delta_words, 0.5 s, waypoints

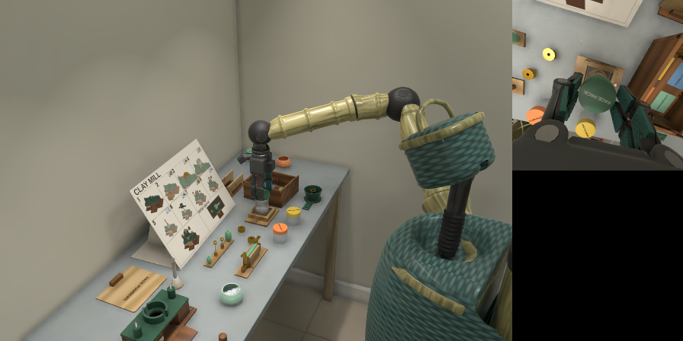R 0 845 1459, -1 100 0, 42 0 91, 57. Camera 956, -1 46 89, 100 2 0

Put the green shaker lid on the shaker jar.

R left 1 down 12 near 1 tipaway 0 close 17
